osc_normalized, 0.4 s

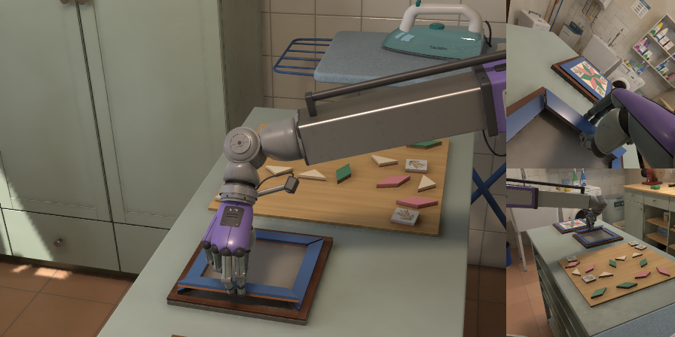R 721 351 45, -2 12 -99, -13 98 12, 20, tips 15 30 122, 24 65 123, 6 65 123, -8 28 64, -17 31 57. Base. Camera 285 1260 814, 35 -80 -48, -92 -38 -4

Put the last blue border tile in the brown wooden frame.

[-0.003, 0.007, -0.001, 0.000, 0.000, 0.000, 0.89, 0.000, 0.000, 0.000, 0.000, 0.000, 0.000, 0.000, 0.000, 0.000, 0.000, 0.000, 0.000, 0.000, 0.000, 0.000, 0.000, 0.000, 0.000]
